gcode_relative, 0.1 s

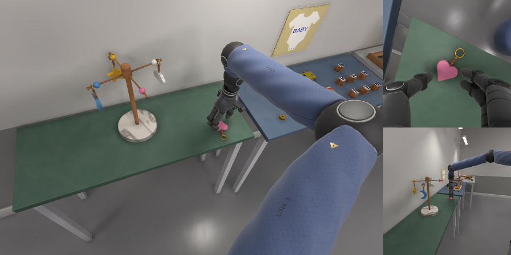R 912 -315 55, 0 0 -100, -81 59 0, 63, tips 0 -43 177, 15 41 178, -15 42 178. Base. Camera 247 -264 862, 59 7 -80, 21 -98 6

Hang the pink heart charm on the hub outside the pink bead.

G91 G1 X0.1 Y-0.8 Z-9.6 A0.0 B0.0 C0.0 S63.0
